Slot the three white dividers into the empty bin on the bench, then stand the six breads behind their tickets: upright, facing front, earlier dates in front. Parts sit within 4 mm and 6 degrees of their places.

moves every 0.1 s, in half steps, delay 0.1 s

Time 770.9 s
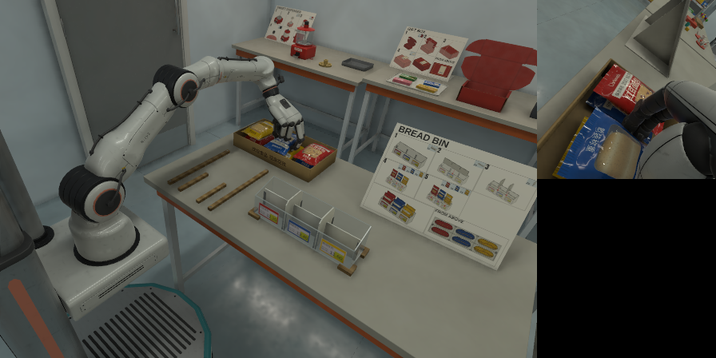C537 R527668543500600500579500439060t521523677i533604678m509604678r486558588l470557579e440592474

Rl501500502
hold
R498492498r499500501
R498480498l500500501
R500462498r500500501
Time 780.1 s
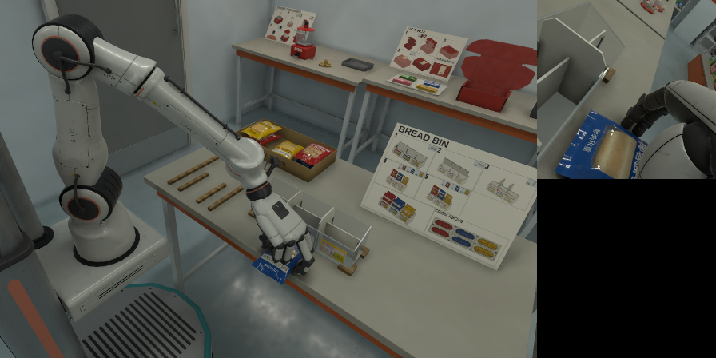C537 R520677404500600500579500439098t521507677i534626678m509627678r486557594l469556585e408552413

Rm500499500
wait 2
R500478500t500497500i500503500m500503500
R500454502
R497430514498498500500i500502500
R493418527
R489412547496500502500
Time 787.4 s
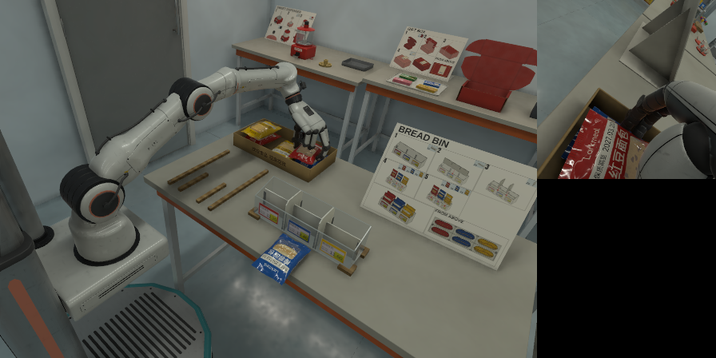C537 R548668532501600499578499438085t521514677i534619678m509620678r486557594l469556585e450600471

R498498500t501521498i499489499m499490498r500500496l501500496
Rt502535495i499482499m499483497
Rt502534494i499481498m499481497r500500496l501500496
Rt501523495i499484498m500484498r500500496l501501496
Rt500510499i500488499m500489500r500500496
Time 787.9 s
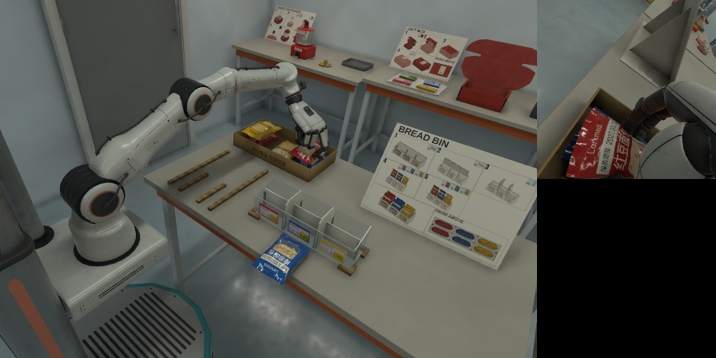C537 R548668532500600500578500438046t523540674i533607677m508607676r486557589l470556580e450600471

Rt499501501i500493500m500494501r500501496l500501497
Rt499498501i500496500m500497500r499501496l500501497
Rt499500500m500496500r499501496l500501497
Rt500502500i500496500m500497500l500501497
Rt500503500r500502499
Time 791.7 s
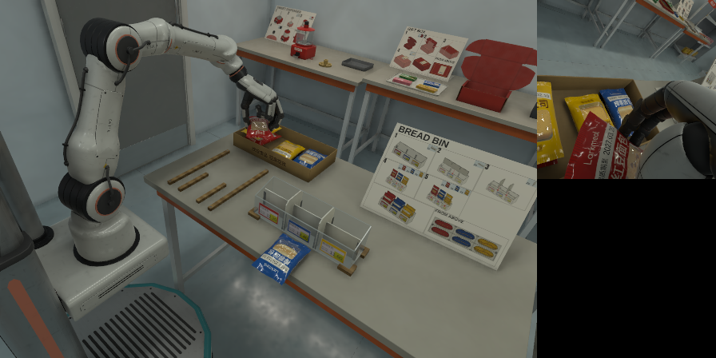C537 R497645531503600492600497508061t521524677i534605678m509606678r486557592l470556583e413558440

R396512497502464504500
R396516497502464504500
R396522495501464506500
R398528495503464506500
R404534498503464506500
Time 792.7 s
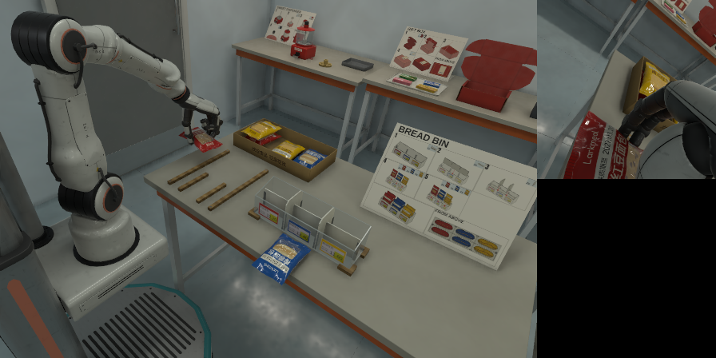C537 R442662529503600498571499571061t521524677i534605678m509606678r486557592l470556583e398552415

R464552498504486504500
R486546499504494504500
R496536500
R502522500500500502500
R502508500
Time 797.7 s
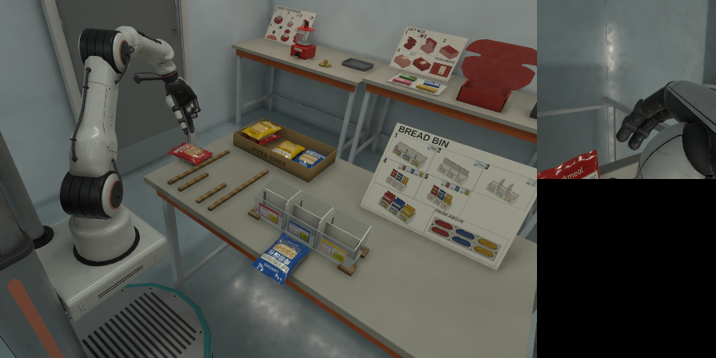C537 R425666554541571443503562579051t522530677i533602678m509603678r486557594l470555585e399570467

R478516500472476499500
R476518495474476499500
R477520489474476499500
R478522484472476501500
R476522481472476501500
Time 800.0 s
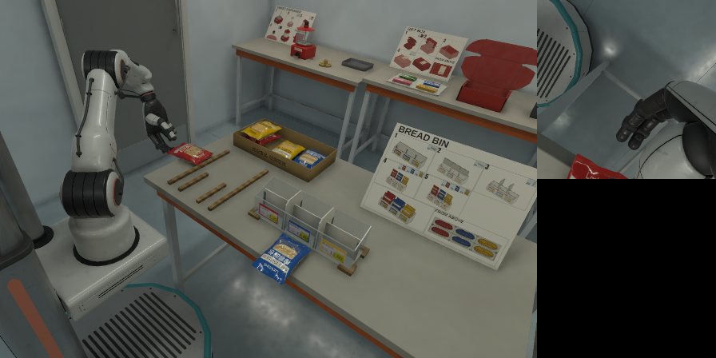C537 R411679544575534443473594521051t522530677i533602678m509603678r486557594l470555585e388588483

R524498480
R540498468500494502500
R550498461500492502500
R553498459500492500500
R546498463500494500500
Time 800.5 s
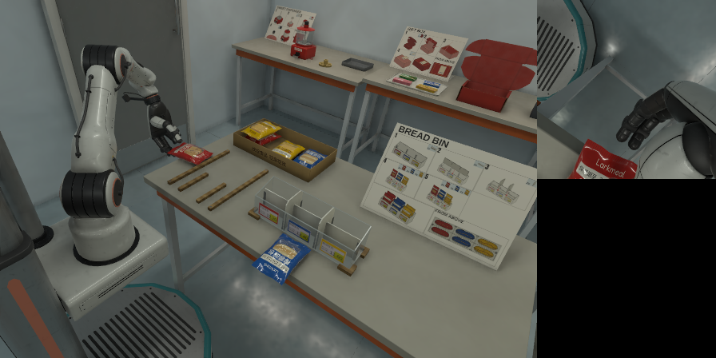C537 R419679539577534446472594520051t522530677i533602678m509603678r486557594l470555585e392582479

R533498473500494500500
R522498482
R509498491
hold
hold
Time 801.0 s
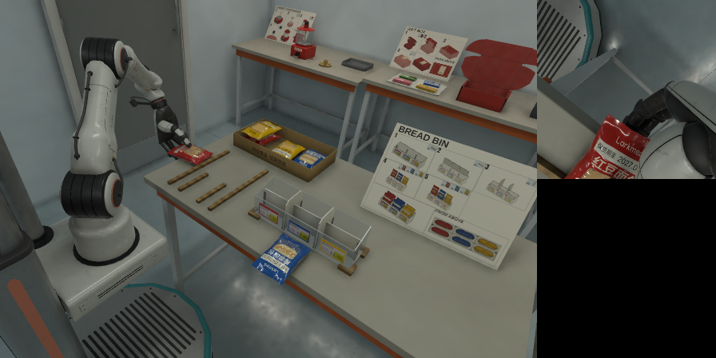C537 R427679533579534449471594518051t522530677i533602678m509603678r486557594l470555585e395577474

Rt500504500i500498500m500497500
Rt500509500i500493500m500492500
Rt500513500i500489500m500488500
Rt500511500i500489500m500488500
Rt500511500i500488500m500488500
Rt500505500i500488500m500495500
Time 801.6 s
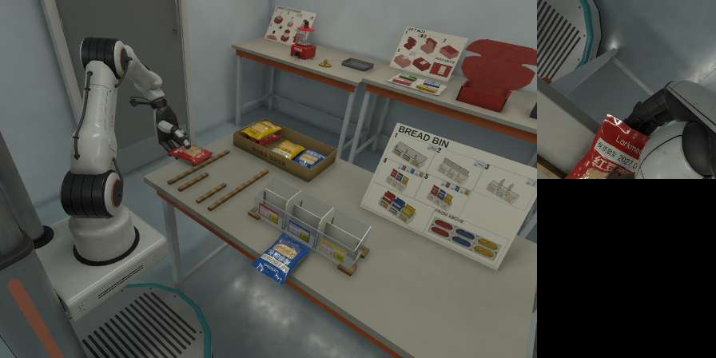C537 R427679533579534449471594519032t522540677i534595678m509592678r486557594l470555585e394577474

Rt500502499i500493499m500494499
Rt500509497i499493498
Rt502524493i498487496m499489496r500501497l501501497
Rt503536488i497481494m499484493r500500496l501501496
Rt503536486i497479493m499483492r500500496
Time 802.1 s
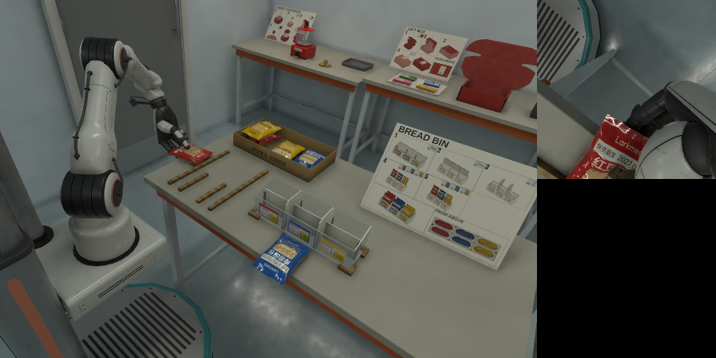C537 R427679534579535449471594519020t522547676i534589679m509586678r486557593l470556584e394577474

Rt503529488r500500496l501501496
Rt502523490i497484494m499488495r500500496
Rt501521492i497485495m499489496r500501496l501501497
Rt501519493i498487496m499490496r500501496l500501497
Rt500517494i499488496m499491496r500501496l500501497
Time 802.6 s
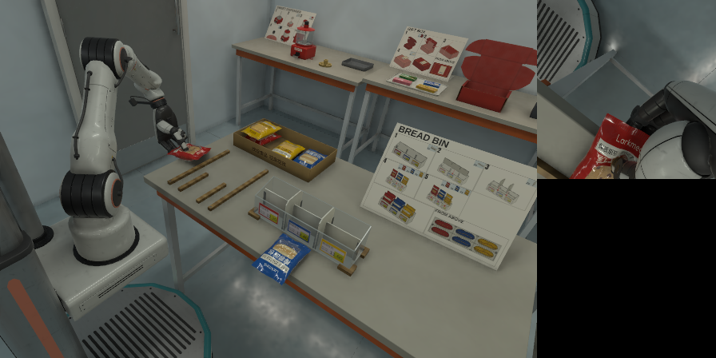C537 R426679534578535449471594519004t523557674i533584677m509581676r486557586l470557578e394577474

Rt500511496i499490497m499494497r500501496l500501497
Rt500509497i499492498m499495498r499501496l500501497
Rt500507498i499493498m500496499r499501497
Rt500507498i499494498m500497499r499502498l500501498
Rt500507498i499494499
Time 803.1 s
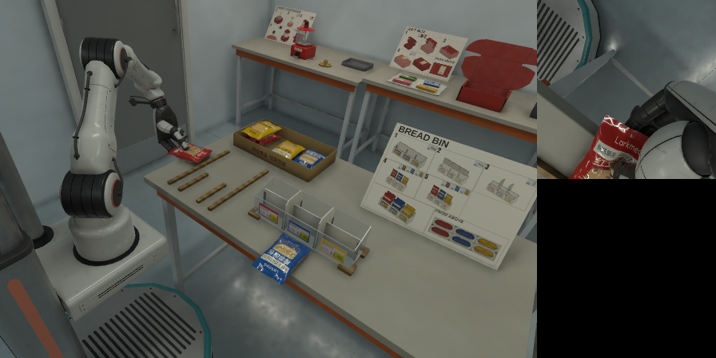C537 R426679534578535449471594519009t523553676i534585678m509581677r486559581l469559573e394577474

Rt500507498i499495499m500497499r500502499
Rt499506498
hold
Rt499505499i500496499m500498499l500499501
Rr500500501
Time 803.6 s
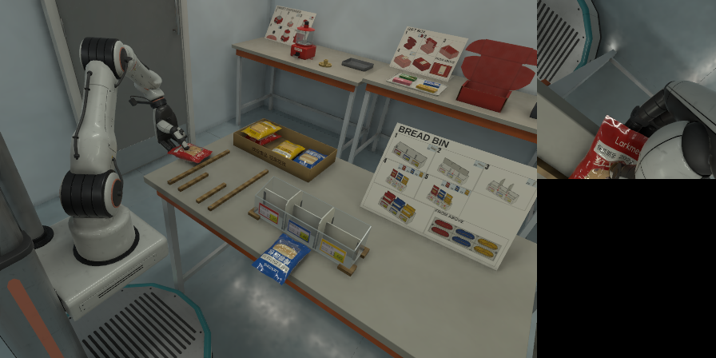C537 R426679534578535449471594519012t522550676i534584678m509582677r486561579l469560572e394577474

Rl501499502
Rr500499501
Rt500506498i499497499r500499502
Rl501499502
Rt499505499m499498500r500499503l501499503
R509492493502498502500t500507498i500496499m499497499
R509480493505498509500t500511497i499494499m499496499r499500500l500501500
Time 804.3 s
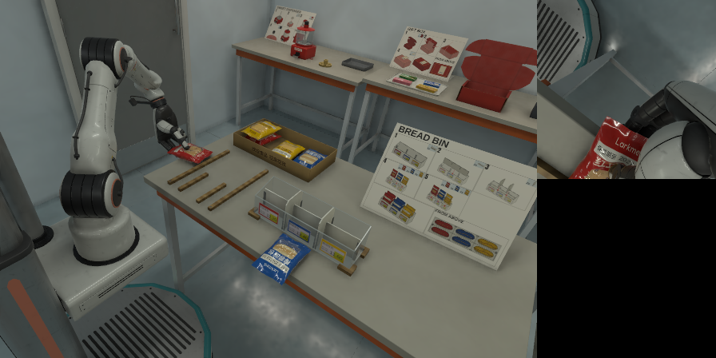C537 R426679534578535449471594519014t522548677i533585678m509583678r486560583l470558575e394577474

R511460491508500517500r499501497l500501498
R513442491513500526500t500508498i499493498l500501497
R515432490519502530500t499506498r500501497
R522430484521508526500t499505499i500497499m500498499r500501499
R535428476524514521500t499504499r500500501l501499501
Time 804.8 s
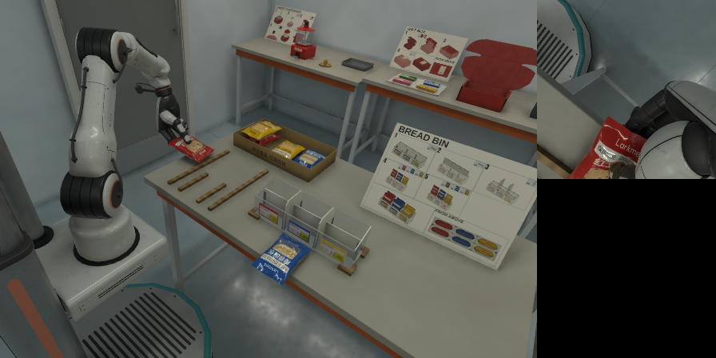C537 R428669532570553453454585528012t522550677i533584678m508582678r485560581l469559574e399567463

R546430465525522513500m500499499r500499503l501499503
R555430458523526509500t500505499i500498500m500499500r500498504l501499504
R557434454523528507500t500504499r500499504l501499504
R560434450524530505500r500499504l501499503
R562436448524530505500r500499504l501499503
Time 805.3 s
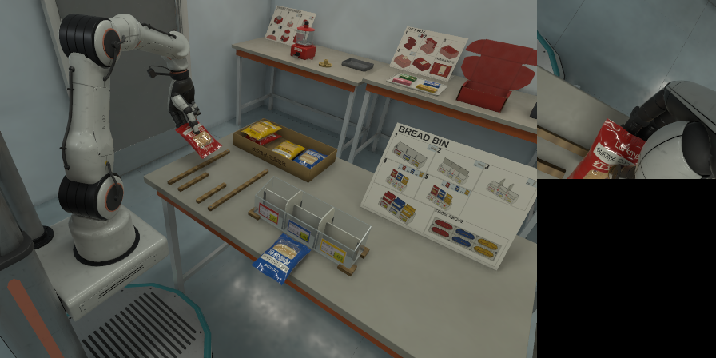C537 R440652524553572456452568555016t522547677i534585679m509583678r486559585l469557577e404556440

R564440447524530505500r500499503l501499503
R568444445524530505500r500499503
R571448441522528504500l500500502
R573450439522528504500t499504499
R573454439524528505500r500500501
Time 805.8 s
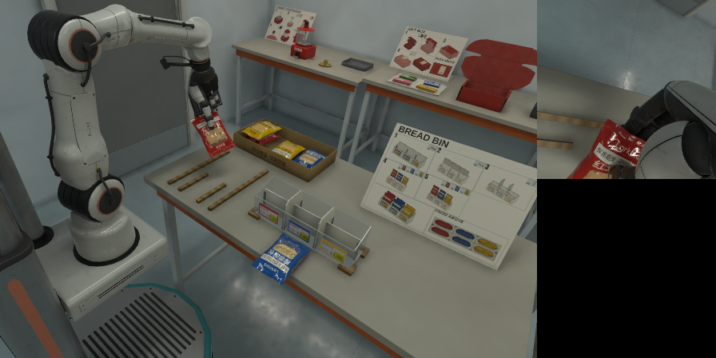C537 R457637509537585462468550580016t522547677i534585679m509583678r486557590l470556582e401552419

R573456437524530505500
R573460435522530504500r500500501
R573462435522528502500l501500501
R573468435522528502500
R573470435524530505500
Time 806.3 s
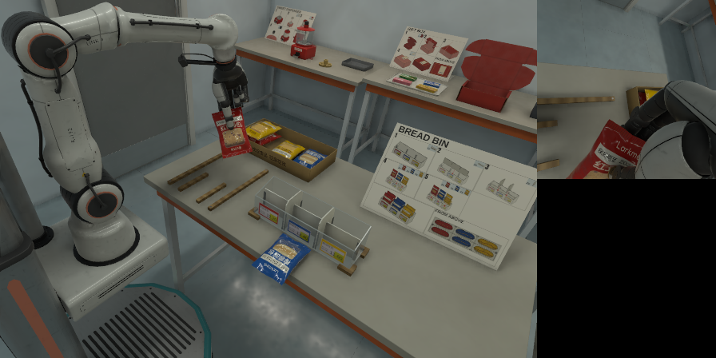C537 R476626494523594475490528596016t521546677i534584679m509583678r486557591l470556583e394552410

R573474437524530505500
R571478435522528502500
R569482437522528502500
R567486439522530504500
R567492439522530504500
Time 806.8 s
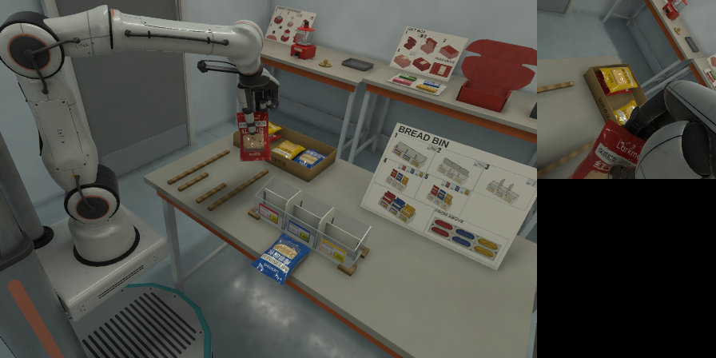C537 R495620478513599493516505599016t521546677i534584679m509583678r486557592l470556583e392552410

R564498443522528502500
R560504444522530502500
R556510446524530505500
R554512447524528505500
R552512449522528504500
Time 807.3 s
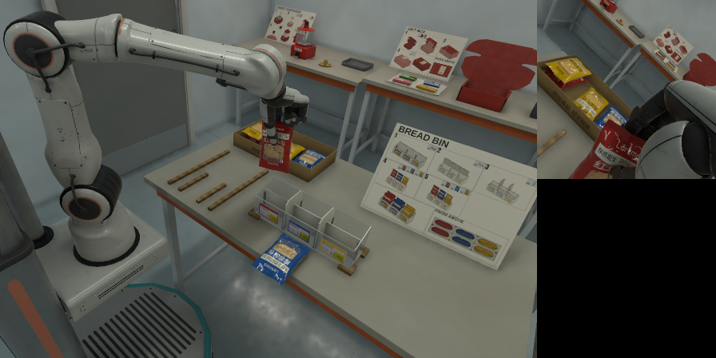C537 R513620464508599513543485589016t521546677i534584679m509583678r486557592l470556583e397552412

R545512459518524504500
R529508471512518501500
R516506486506510499500
R504500496502504498500
hold
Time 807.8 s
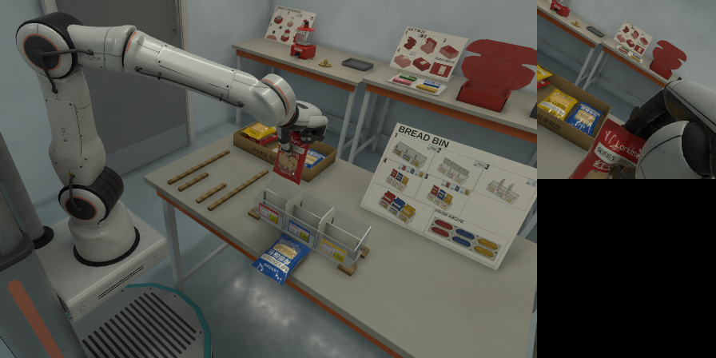C537 R523622455508596527559473576016t521546677i534584679m509583678r486557592l470556583e402552412

R498498500
R498500500498500500500
hold
hold
hold
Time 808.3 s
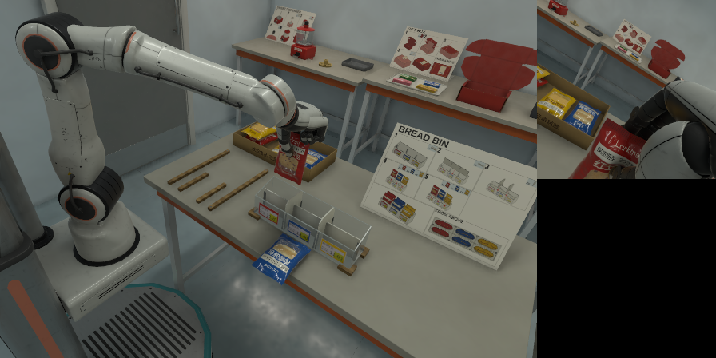C537 R523622455508596527560474576016t521546677i534584679m509583678r486557592l470556583e402552412

hold
R498498504
hold
hold
hold
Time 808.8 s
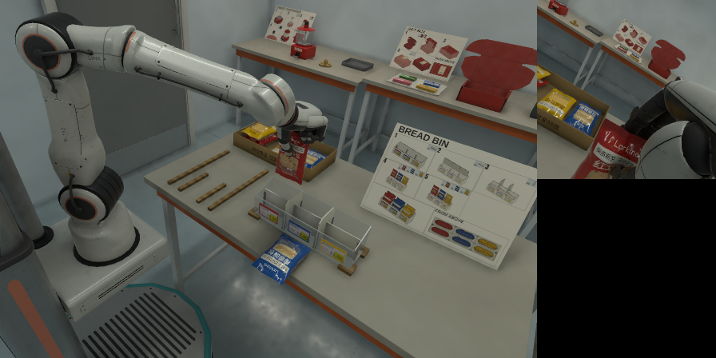C537 R523622455508596527560474576016t521546677i534584679m509583678r486557592l470556583e401552412

hold
hold
hold
R496502500
R486516497504502500500
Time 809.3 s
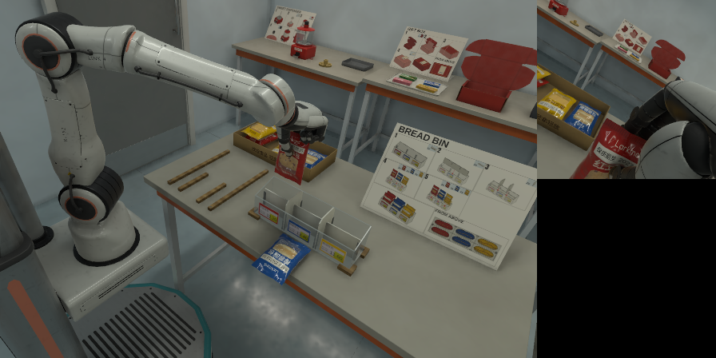C537 R523622455508596527560474576016t521546677i534584679m509583678r486557592l470556583e401552412

R479534494506506501500
R485556494
R494572497
R498580498
R498578498
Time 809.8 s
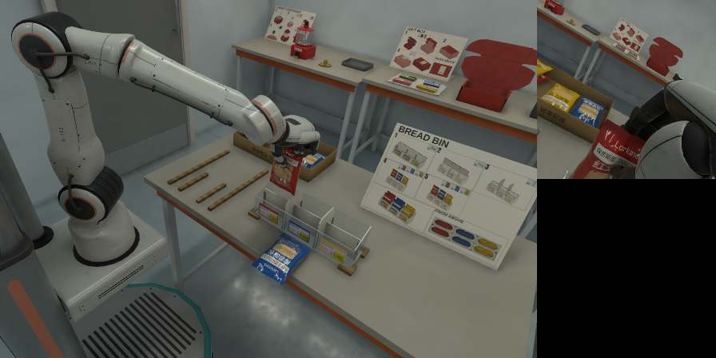C537 R520634454509595529561472574016t521546677i534584679m509583678r486557592l470556583e401552412

R498572498
R500562500
R500546500
R498530500
hold
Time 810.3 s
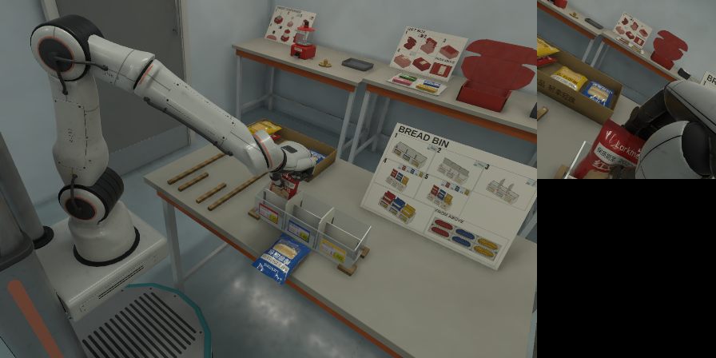C537 R520652454508595529561472574016t521546677i534584679m509583678r486557592l470556583e408553412

R498504500
hold
hold
hold
hold
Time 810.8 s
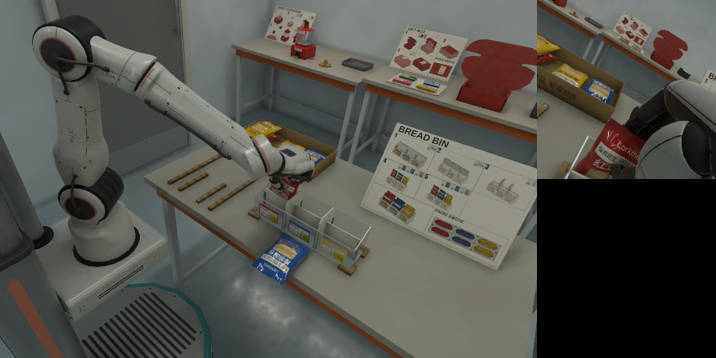C537 R520654454509595529561472574015t521546677i534584679m509582678r486557592l470556583e409553412

Rt500503499i500501499m500502500r500500501
Rt500497499i500507499m501508500l500500501
Rt500491499i500512500m500514501r500500502
Rt500491499i500511500m500514501
Rt500493499m500513501
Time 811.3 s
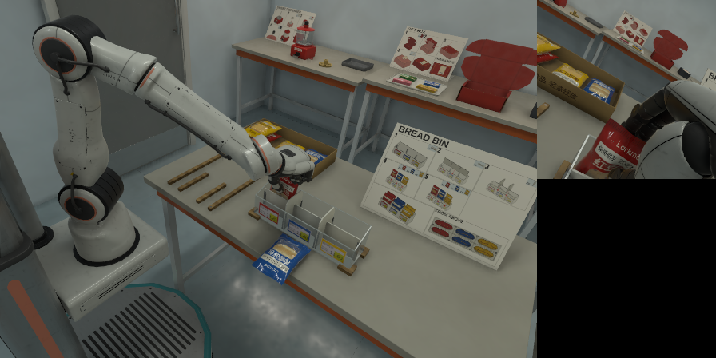C537 R520654454509595529561472574026t521542677i534591678m509587676r486557593l470556584e409553412

Rt500497500m500510502
hold
Rm500499500
hold
Rm500497499
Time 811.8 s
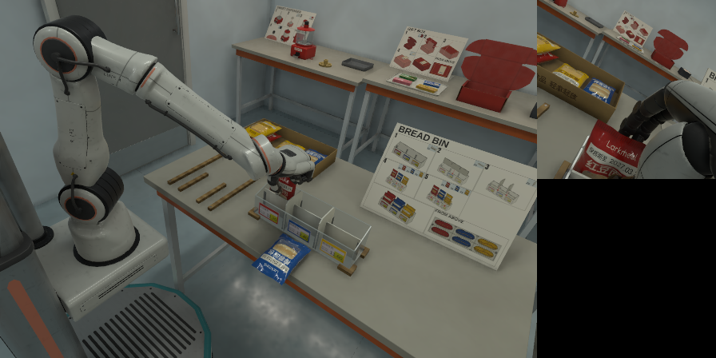C537 R520654454509595529561472574042t521535677i534597678m509600678r486557594l470556584e409553412

hold
Rm500499500
R500494500
R500490500
R498478500
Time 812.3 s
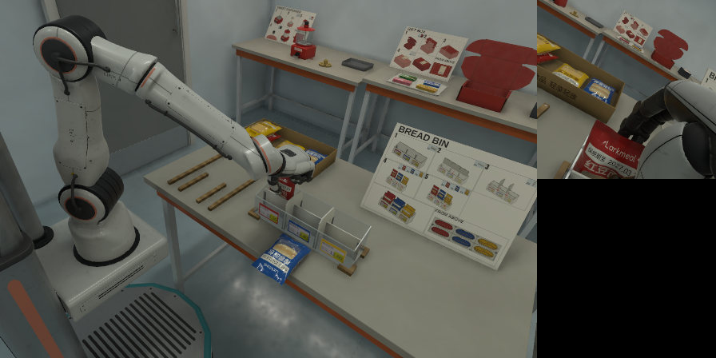C537 R520654454509595529561472574041t521535677i534597678m509597678r486557594l470556584e409553412

R498462500
R500446500
R500438500
R498436502
R498438502
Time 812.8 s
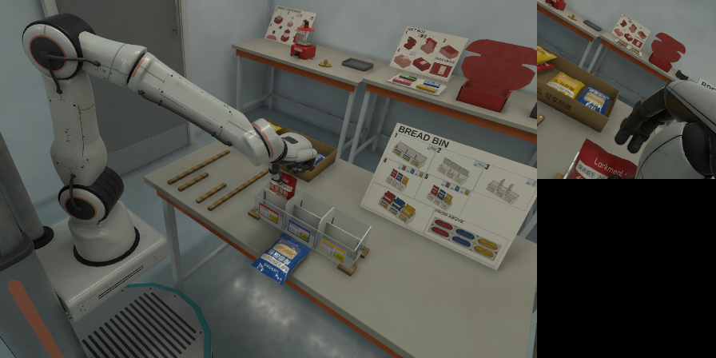C537 R520643454509595529561472574041t521535677i534597678m509597678r486557594l470556584e404552412

R500458500
hold
hold
hold
hold
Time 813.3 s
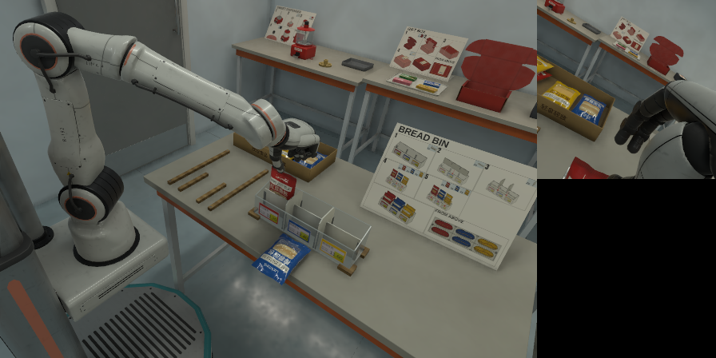C537 R520634454509595529562472574041t521535677i534597678m509597678r486557594l470556584e401552412

hold
hold
hold
R499486512497504506500t501496500i500504500m500504500
R499470526497510512500t501491500i500510500m500510500
R499450542494514519500t500486500i500515500m500515500
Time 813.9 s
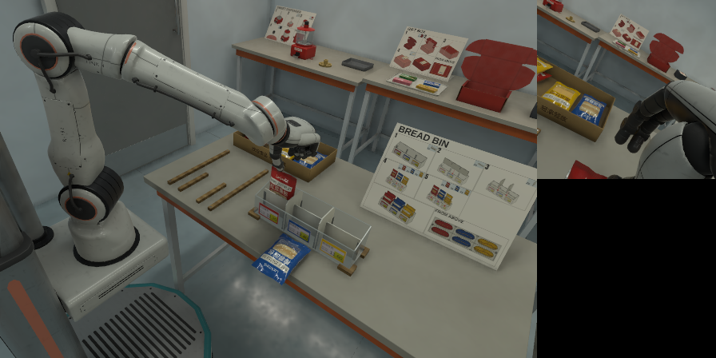C537 R520632456506596528564475572045t521533677i534599678m509600678r486557594l470556584e400552412

R500438552491520525500t500483500i500517500m500517500
R500436560491522527500t500482500i500517500m500517500
R500444560491524525500t500483500i500516500m500516500
R500456560489524523500m500511500
R497466562488526521500
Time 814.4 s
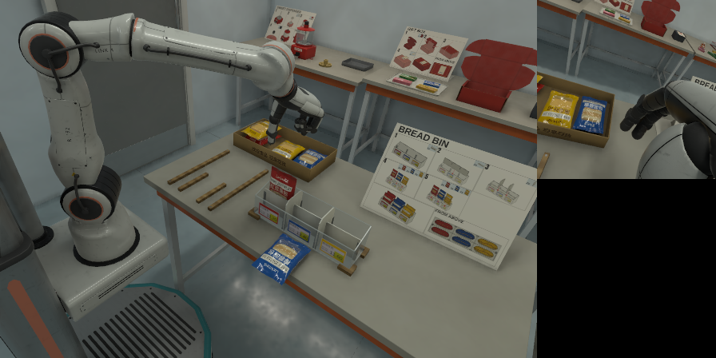C537 R519618470488597520581498559098t521507677i534626678m509626678r486557594l470556584e402552413

R495480562486528517500
R495488564486528515500
R495496564484530514500
R495500564485530512500
R495506564485530508500
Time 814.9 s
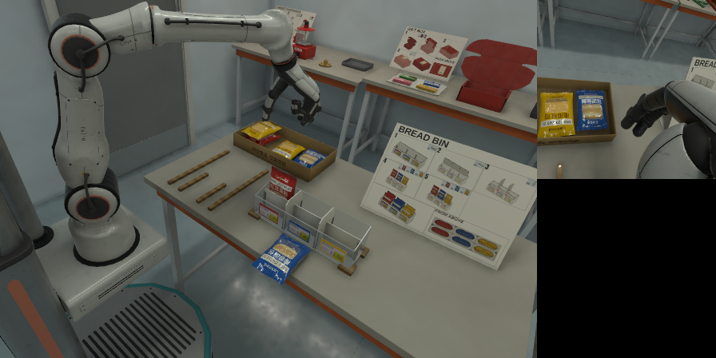C537 R518614486477597511593518533104t521504677i534628678m509629678r486557594l470556584e410553418

R495512562485530506500
R493518562485532504500
R493522562486532500500
R492528559486532499500
R492532557486532497500
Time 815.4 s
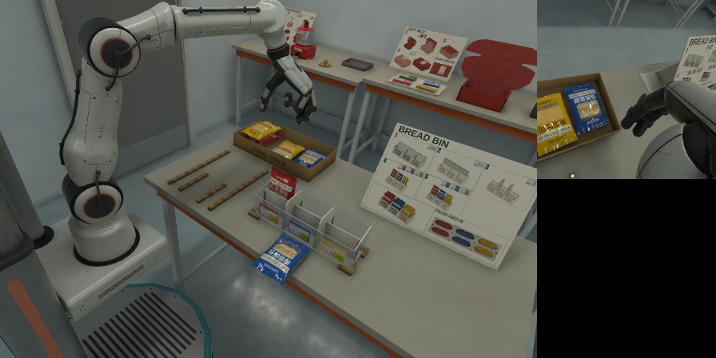C537 R516618503476597505597524501104t521504677i534628678m509629678r486557594l470556584e419556429

R492540555487532495500
R492546553488532495500
R490554551491532493500
R491558547493532489500
R491566547493532487500
